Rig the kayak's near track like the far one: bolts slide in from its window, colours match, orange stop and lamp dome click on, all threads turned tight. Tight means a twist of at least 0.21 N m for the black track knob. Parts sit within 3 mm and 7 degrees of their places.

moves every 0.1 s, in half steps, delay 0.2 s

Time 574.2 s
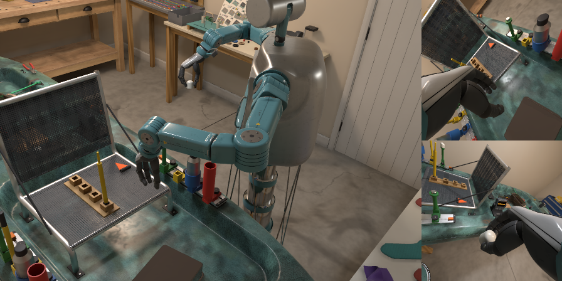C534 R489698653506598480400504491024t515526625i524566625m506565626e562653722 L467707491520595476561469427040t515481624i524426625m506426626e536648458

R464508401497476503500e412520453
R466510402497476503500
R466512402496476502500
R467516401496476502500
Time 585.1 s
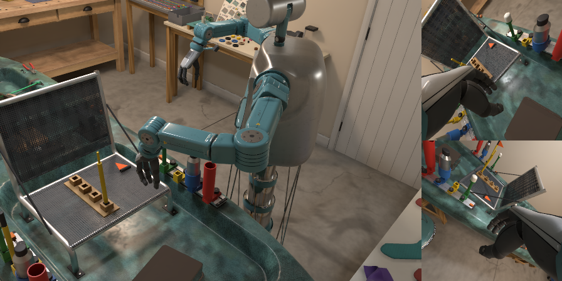C534 R493697668515598510421518441043t515518625i524576626m506576625e563648723 L467707491520595476561469427034t515478625i524429625m506429625e536648458

R530504605504506496500
R529508604504506493500
R527512605504506493500
R527518602505506494500
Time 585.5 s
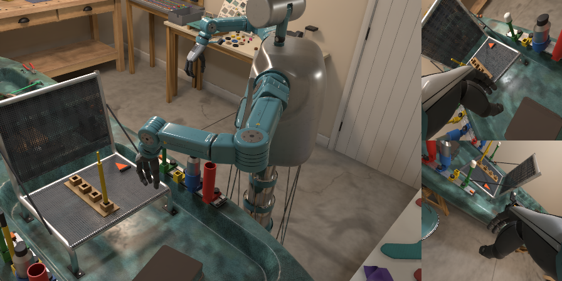C534 R500698691519598512419522445043t515518625i524576626m506576625e577646724 L467707491520595476561469427034t515478625i524429625m506429625e536648458

R527524594507506493500
R521528572507506493500
R511532544505506494500
R504526523504506496500
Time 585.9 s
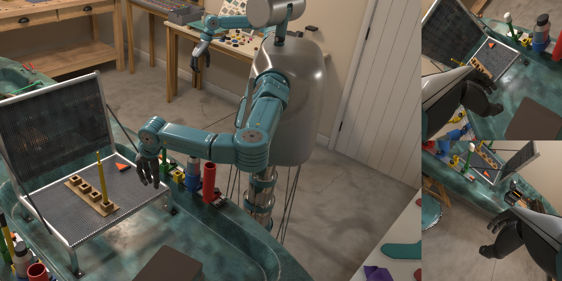C534 R505701710523596514418527449043t515518625i524576626m506576625e583645724 L467707491520595476561469427034t515478625i524429625m506429625e536648458

hold
hold
hold
hold
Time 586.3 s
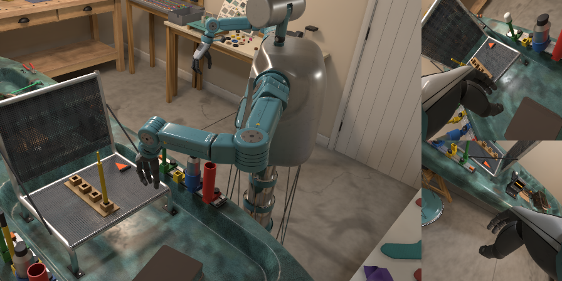C534 R507706717527595516418531453043t515518625i524576626m506576625e583645724 L467707491520595476561469427034t515478625i524429625m506429625e536648458

B500500499
B502502491
B504506480
B505507476
B504504485
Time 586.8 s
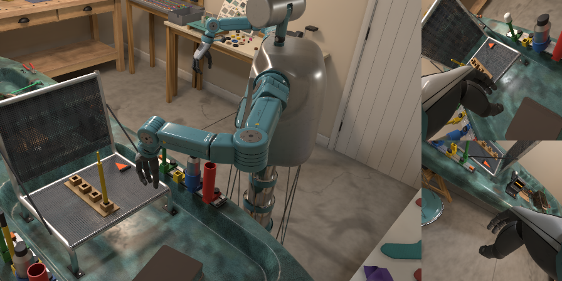C534 R509706718527595515417531454043t515518625i524576626m506576625e586645723 L465707492519595476560469426034t515478625i524429625m506429625e531648458

hold
hold
hold
hold
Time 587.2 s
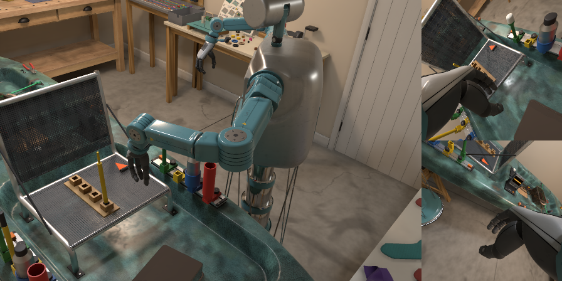C534 R512706719528595514415531458043t515518625i524576626m506576625e588645722 L459707495519595475557469424034t515478625i524429625m506429625e527648458

hold
hold
hold
E504501
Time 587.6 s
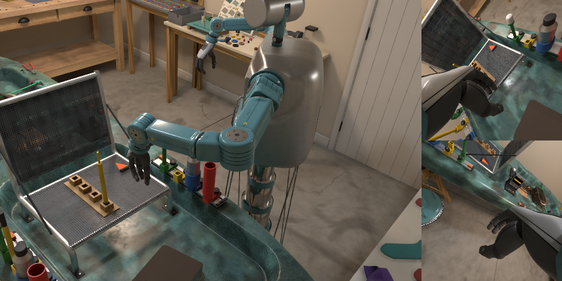C534 R512706719528595514415531457043t515518625i524576626m506576625e588645722 L459707495519595475557469424034t515478625i524429625m506429625e527648458

E522503
E551506
E585510
E614513
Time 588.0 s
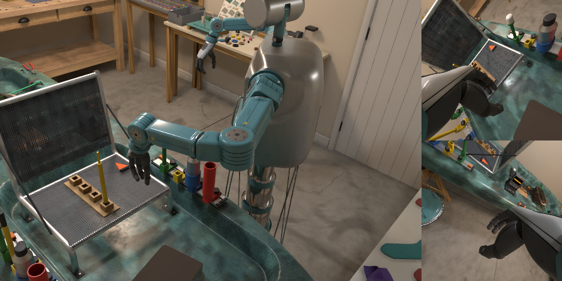C534 R512706719528595514415531457043t515518625i524576626m506576625e588645722 L460707495519595475557469424034t515478625i524429625m506429625e527648458

E631516
E634516
E621515
E596511
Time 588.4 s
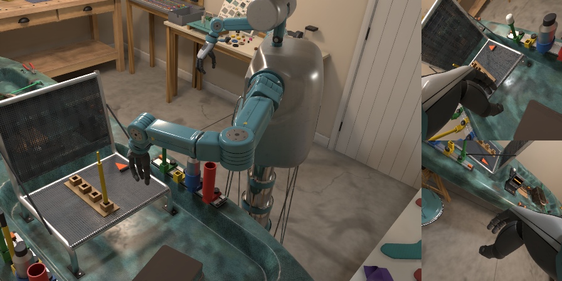C534 R512706719528595514415531457043t515518625i524576626m506576625e588645722 L460707495519595475557469424034t515478625i524429625m506429625e527648458

E561507
hold
hold
hold
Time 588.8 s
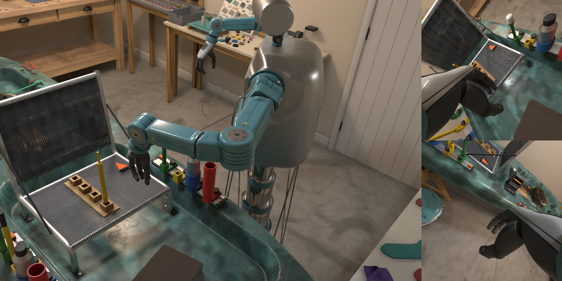C534 R512706719528595514415531457043t515518625i524576626m506576625e588645722 L460707495519595475557469424034t515478625i524429625m506429625e527648458

hold
hold
hold
L496484502502502500500
L489468507504504502500
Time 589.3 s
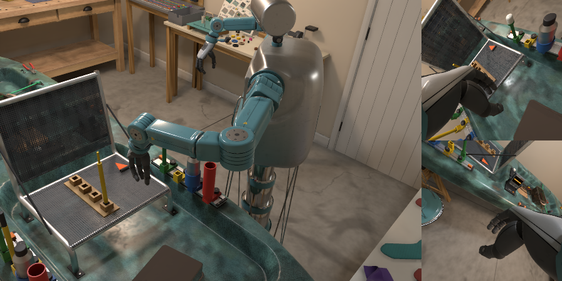C534 R512706719528595514415531457043t515518625i524576626m506576625e588645722 L460707495519595475557469424034t515478625i524429625m506429625e527648458

L470456521506508503500
L448452535508512503500
L427458545508514503500
L417468552508514503500
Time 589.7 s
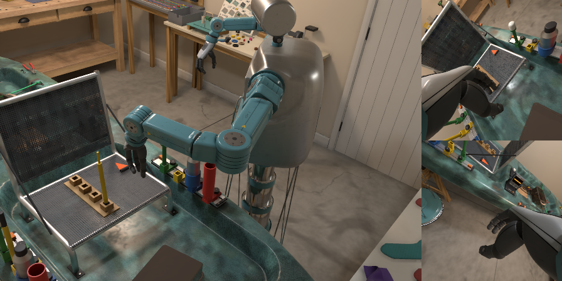C534 R512706719528595514415531457043t515518625i524576626m506576625e588645722 L455700498516596478554473421034t515478625i524429625m506429625e524651460

L412474558508514503500
L412480560508514505500
L412486560510514505500
L414494556512516505500
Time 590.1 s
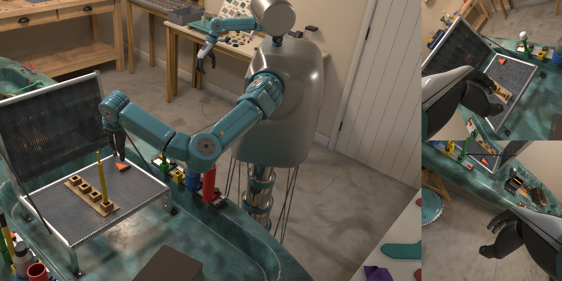C534 R512706719528595514415531457043t515518625i524576626m506576625e588645722 L435693511512598483545480413034t515478625i524429625m506429625e501664478

L427506547512518503500
L442520535512518503500
L466530517510514505500
L487534505506508505500
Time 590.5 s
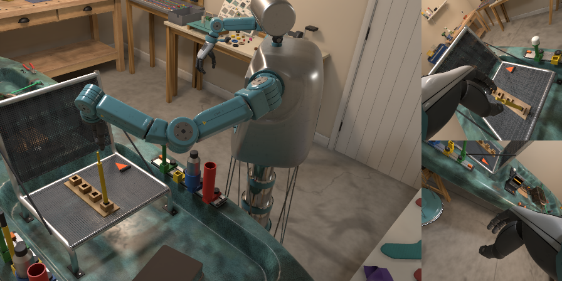C534 R512706719528595514415531457043t515518625i524576626m506576625e588645722 L420693522509599490535487407034t515478625i524429625m506429625e489662492

L498522498504504502500
L500510498
hold
L500500500
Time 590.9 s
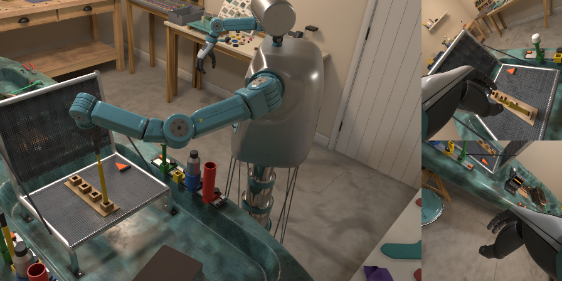C534 R512706719528595514415531457043t515518625i524576626m506576625e588645722 L417698523506600494529492405034t515478625i524429625m506429625e486662497

hold
hold
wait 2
L500514498
L500532496498500500500
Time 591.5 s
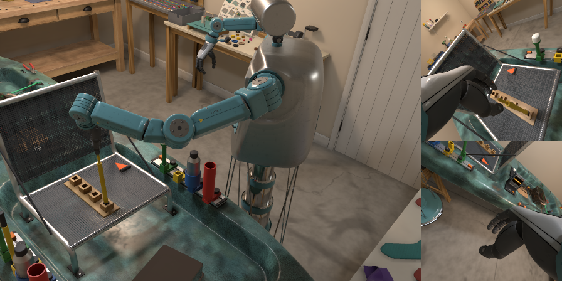C534 R512706719528595514415531457043t515518625i524576626m506576625e588645722 L417698523506600494530492405034t515478625i524429625m506429625e487662497

L502550496
L504558496
L504556496
L502550496
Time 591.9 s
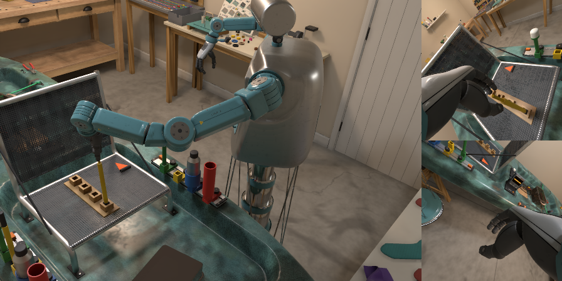C534 R512706719528595514415531457043t515518625i524576626m506576625e588645722 L418708522507600493530491405034t515478625i524429625m506429625e488666497

L502540496
L502528498
L502516500
hold
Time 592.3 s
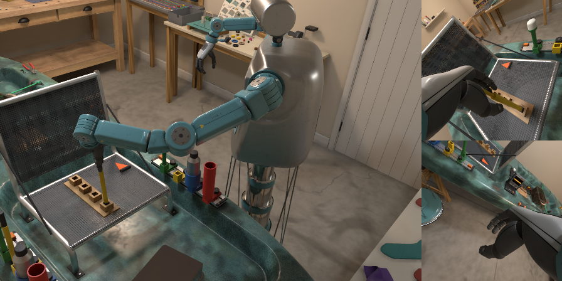C534 R512706719528595514415531457043t515518625i524576626m506576625e588645722 L418716521507600493530491405034t515478625i524429625m506429625e489669497

hold
Lt500496500i500502501m500502501
Lt500493500i500504501m500504501
Li500505500m500505500
Lt500494500i500508500m500506500
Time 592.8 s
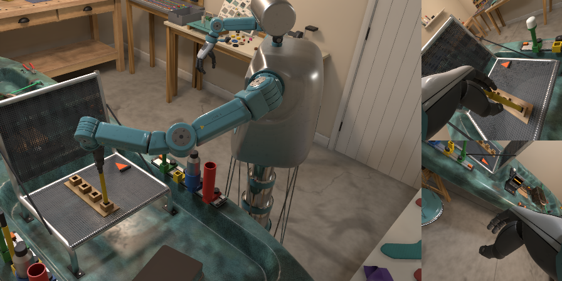C534 R512706719528595514415531457043t515518625i524576626m506576625e588645722 L418717521506600493530491405029t515475625i524431626m506431626e489670498

Lt500495500i500507500m500506500
Lt500496500i500507500m500505500
Lt500495500i500508500m500506500
Lt500495500i500507500m500506500
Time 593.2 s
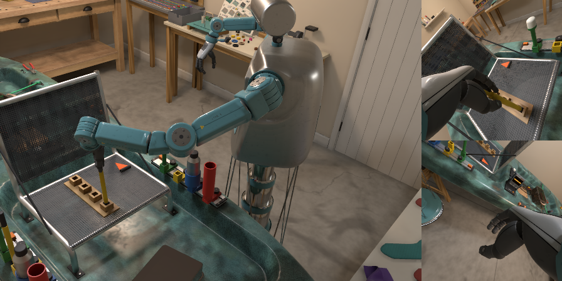C534 R512706719528595514415531457043t515518625i524576626m506576625e588645722 L418717521506600493530491405016t515469625i524438626m506437626e489670498

Lt500499500i500504499m500506500
Lt500498499i499503498m500501499
Lt501489497i498507498m500503498
Lt502481493i498510497m500506496
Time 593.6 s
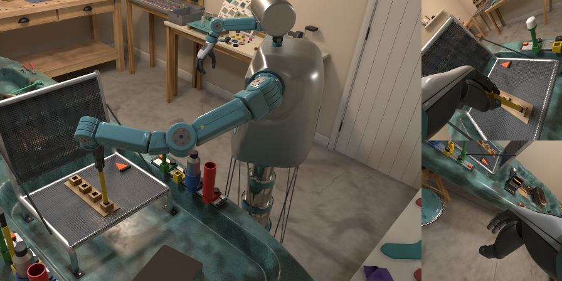C534 R512706719528595514415531457043t515518625i524576626m506576625e588645722 L418717521506600493530491405010t515468625i524444626m506443626e489670498

L500498500t503476491i497513495m500510495
L498486500i497512495
L498474502t503479492
L498464504
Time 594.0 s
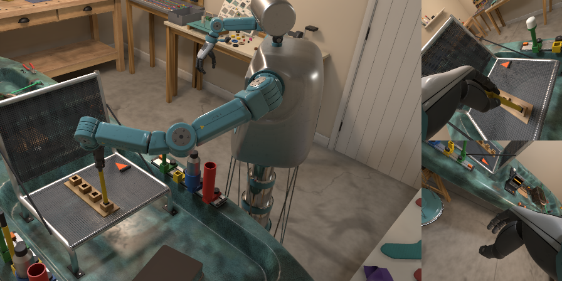C534 R512706719528595514415531457043t515518625i524576626m506576625e588645722 L418717521507600493530491405006t515465624i525445626m507442625e489670498

L498460502
L498462502
L498468502
L498482502
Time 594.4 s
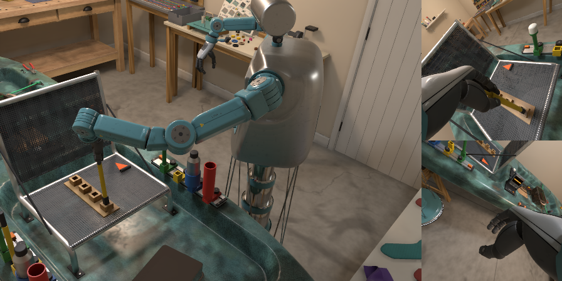C534 R512706719528595514415531457043t515518625i524576626m506576625e588645722 L418708522506600493530492405006t515465624i525445626m507442625e488667497

hold
L500500500
hold
L502498500
L502486502500500498500
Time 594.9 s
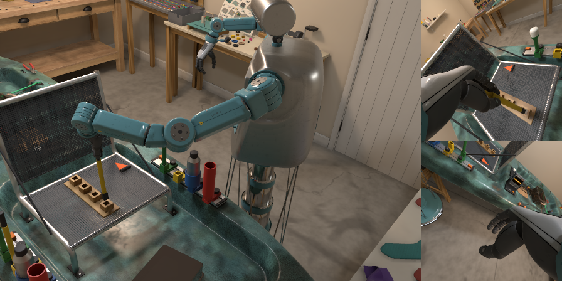C534 R512706719528595514415531457043t515518625i524576626m506576625e588645722 L417706522506600493530491405006t515465624i525445626m507442625e487666497

L507470507502498496500
L522458520503498494500e506492482
L541452536503498492500
L557458552503498490500
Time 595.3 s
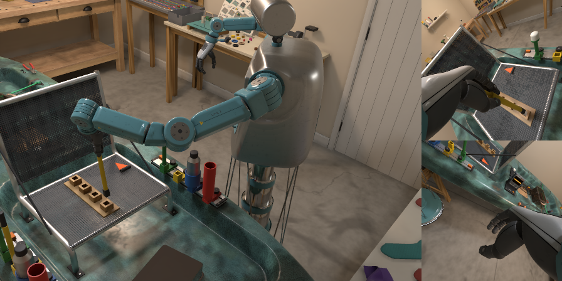C534 R512706719528595514415531457043t515518625i524576626m506576625e588645722 L420700524509599494530492405006t515465624i525445626m507442625e488664496

L569470561503498490500
L574482565503498490500
L576490566503498490500
L576498566503498490500
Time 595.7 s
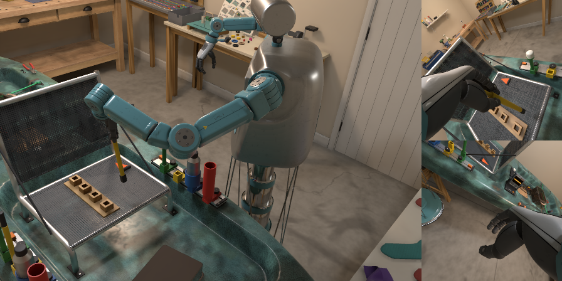C534 R512706719528595514415531457043t515518625i524576626m506576625e588645722 L432694535514599496531491405006t515465624i525445626m507442625e491667492

L576504568505498490500
L576510570505498490500
L576516568505498490500
L574526565503498488500t504478492
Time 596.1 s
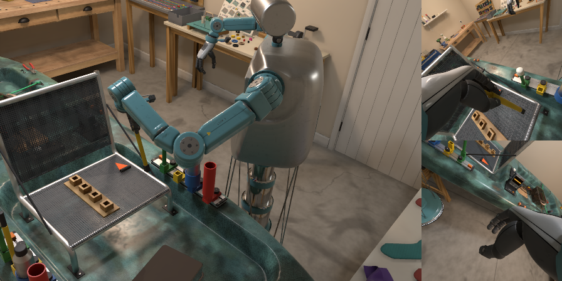C534 R512706719528595514415531457043t515518625i524576626m506576625e588645722 L450694551521598498532491406006t515465624i525445626m507442625e496674489

L569536561503498488500
L558548550505498490500
L545556538505498492500
L526550523503498494500
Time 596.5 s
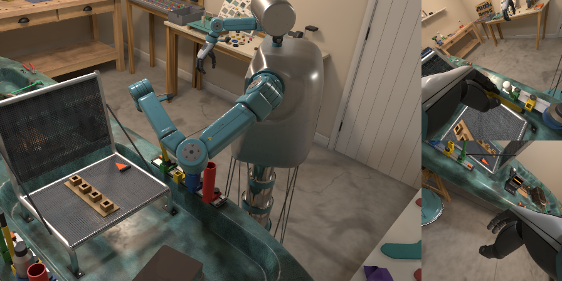C534 R512706719528595514415531457043t515518625i524576626m506576625e588645722 L465701564528596501533491406006t515465624i525445626m507442625e500681490

L511538509500498496500
L502522502
hold
hold
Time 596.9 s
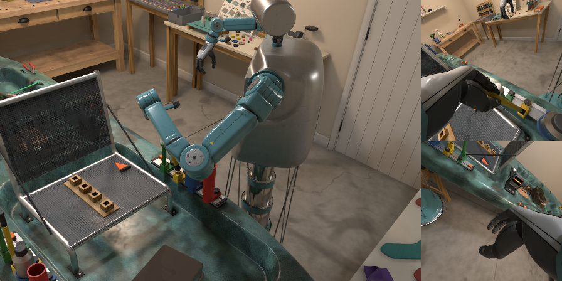C534 R512706719528595514415531457043t515518625i524576626m506576625e588645722 L469710567531595502534491406006t515465624i525445626m507442625e502685490

L500500500
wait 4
L502508498502500498500
L502518498504502496500
L502518498
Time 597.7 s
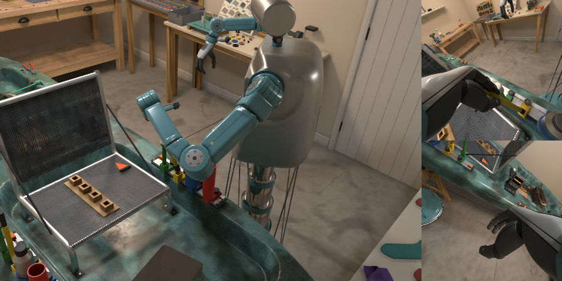C534 R512706719528595514415531457043t515518625i524576626m506576625e588645722 L469710567531595502534491406006t515465624i525445626m507442625e502685490

L500510500
L494506499
L488504499
L486504497500500502500
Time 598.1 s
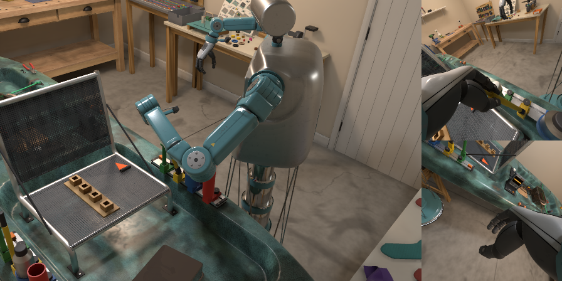C534 R512706719528595514415531457043t515518625i524576626m506576625e588645722 L469713567533594504533492406006t515465624i525445626m507442625e504686490

L492502497500500504500
L508498499499500510500
L524496500498500516500
L532496501500500520500
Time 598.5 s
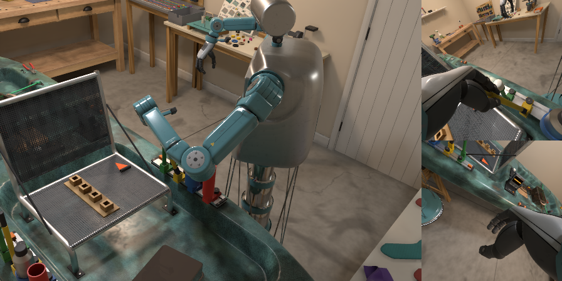C534 R512706719528595514415531457043t515518625i524576626m506576625e588645722 L468714567529596503533493406006t515465624i525445626m507442625e504686490

L534498501500500520500
L534502501500500518500
L536504503498500518500
L538504504498500518500
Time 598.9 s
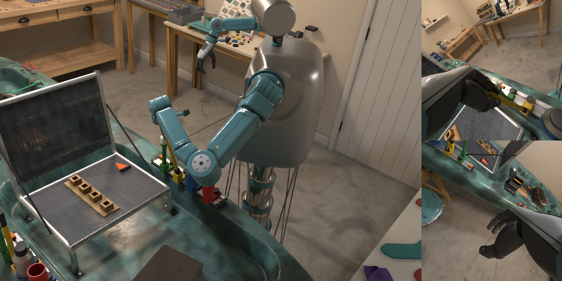C534 R512706719528595514415531457043t515518625i524576626m506576625e588645722 L474713567517598503534497406006t515465624i525445626m507442625e508686485

L540506502500500518500
L536512503501502514500
L528518503499502510500
L516518504t505478492i497511496m498511495
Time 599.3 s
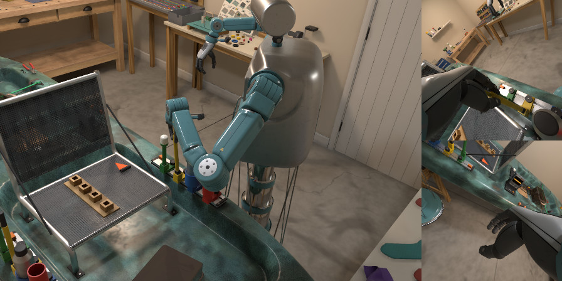C534 R512706719528595514415531457043t515518625i524576626m506576625e588645722 L481715567504600502534501406006t515465624i525445626m507442625e513686481

L506514501
hold
hold
Lt503479492i497513495m501508496
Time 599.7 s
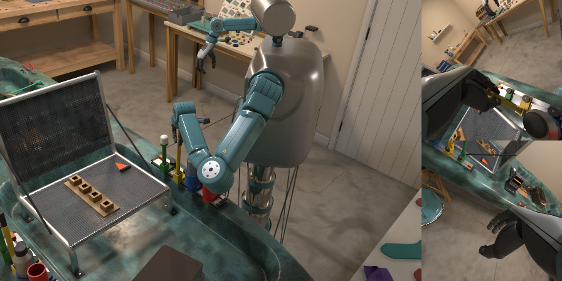C534 R512706719528595514415531457043t515518625i524576626m506576625e588645722 L484718568500600502533502406006t516464624i525444626m505444625e517688479

hold
Lt502484494i497510496m500506497
L500502500t500495498i498503499m499502499
Lt500501500i499499500m499500500
Lt500501500i499499500m500499500
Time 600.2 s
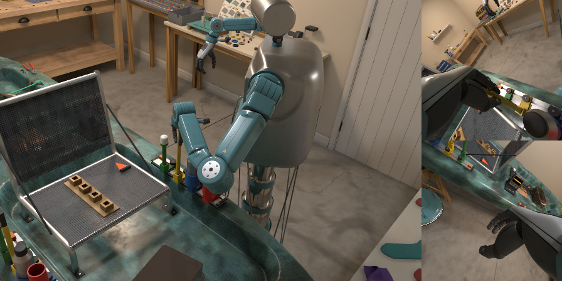C534 R512706719528595514415531457043t515518625i524576626m506576625e588645722 L484718568501600502533502406006t517464624i526444626m506444625e517688479

Lt500501500i500498500m500498500
Lt500502500i500497500m500497500
Lt500505500i500493499m500494500
Lt500510500i499488499m500488500
Lt499507500i499491499m501492500
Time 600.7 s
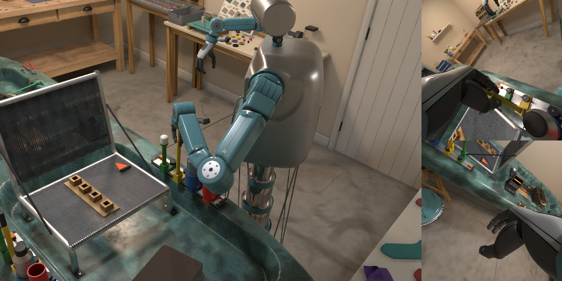C534 R512706719528595514415531457043t515518625i524576626m506576625e588645722 L484718568501600502533502406014t516469624i525439626m505439625e517688479

Li499496500
hold
hold
L500498500
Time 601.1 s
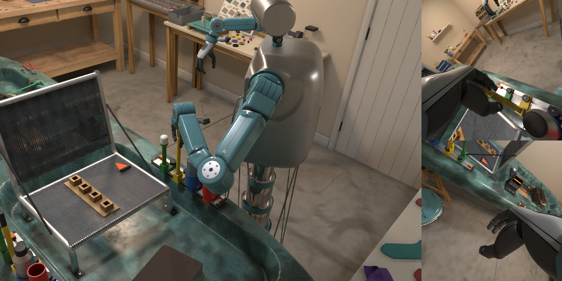C534 R512706719528595514415531457043t515518625i524576626m506576625e588645722 L484718568501600502533502406029t515475624i524431625m506432625e517688479

L500488500
L500476500
L500462500
L500452498
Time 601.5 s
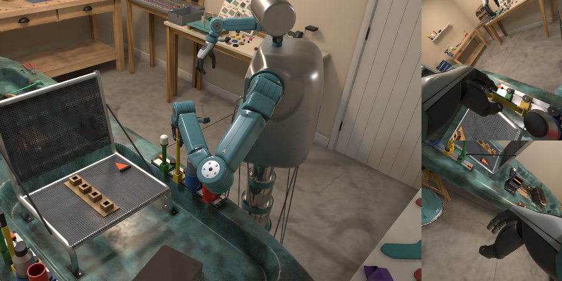C534 R512706719528595514415531457043t515518625i524576626m506576625e588645722 L484716568501600502533502406029t515476624i524431626m506432625e516687479

L500448498
L498450500
L498458500
L500468500
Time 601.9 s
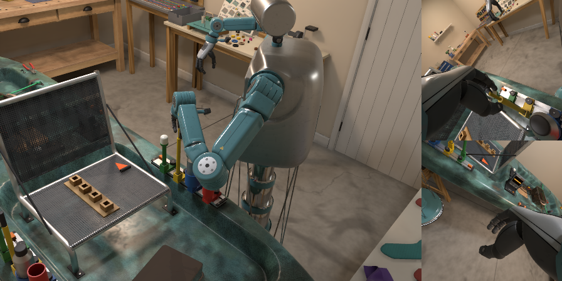C534 R512706719528595514415531457043t515518625i524576626m506576625e588645722 L484706567501600502533502406029t515476624i524431626m506432625e512684480

L500482500
hold
L500500500
hold
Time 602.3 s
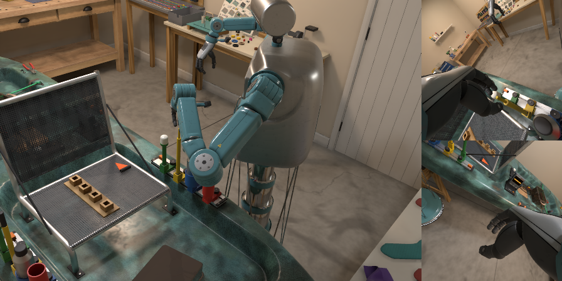C534 R512706719528595514415531457043t515518625i524576626m506576625e588645722 L484701567501600502533502406029t515476624i524431626m506432625e509682481

hold
hold
Lt500503501i500495501m500503498
Lt499514502i497483502m499516486
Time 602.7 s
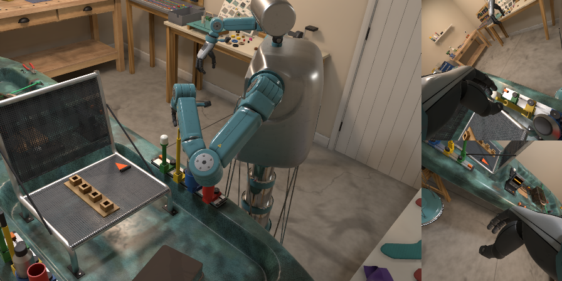C534 R512706719528595514415531457043t515518625i524576626m506576625e588645722 L484701567501600502533502406029t515476624i524431626m506432625e509682481

Lt500527500i495472500m499523469
Lt500531498i495471497m500520461
Lt501523497i494481496m501507470
Lm501500483
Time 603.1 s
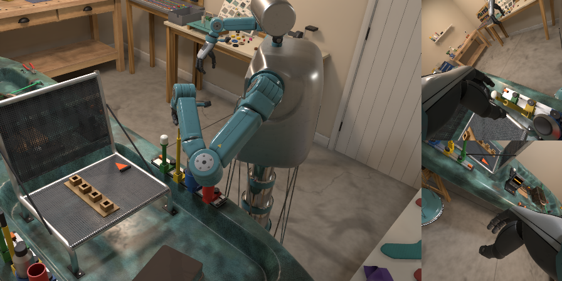C534 R512706719528595514415531457043t515518625i524576626m506576625e588645722 L484701567501600502533502406050t515495626i520408627m505453601e509682481

Lm501500492
Lm500501496
Lt500498501i500507502
L494498501t500492502i500513502m500500499
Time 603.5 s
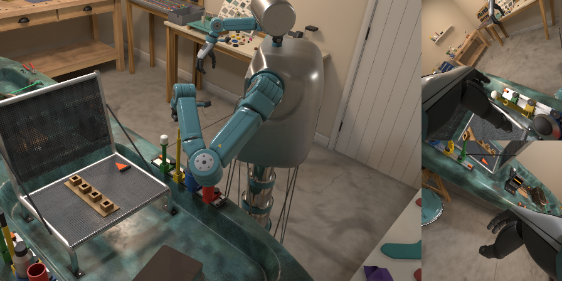C534 R512706719528595514415531457043t515518625i524576626m506576625e588645722 L484701567501600502533502406072t515512623i516394624m506456576e509682481

L485496505t500489501i500515498
L473504507t500487501i500511495
L461516510502498500500i500510487
L451528513502496502500i501511485
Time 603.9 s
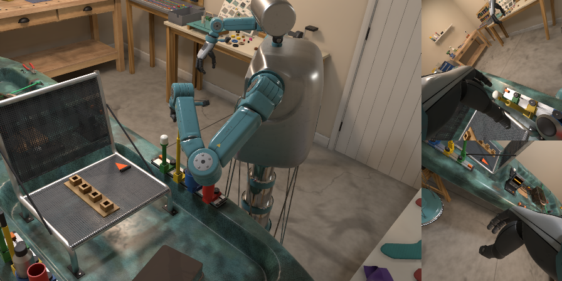C534 R512706719528595514415531457043t515518625i524576626m506576625e588645722 L481701568501600502533502406052t515502626i516412623m506456575e508683482

L446536517502496502500t500499497i501510488
L442540517502494502500t500495493i501510495
L442544517502494500500t500490485i501509499
L442546517502492500500t500489484i500505500
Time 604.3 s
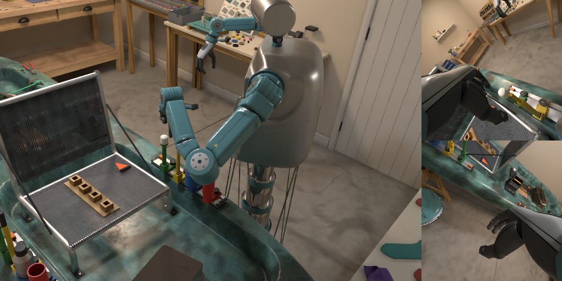C534 R512706719528595514415531457043t515518625i524576626m506576625e588645722 L471707571500600503536503407040t516496624i517424608m506456575e506685486

L442546517504492502500t500490488i500503500
L444546515504490504500t501491495
L446548515504490504500t501491498
L446550515504490502500t500500499i501504499m500500499
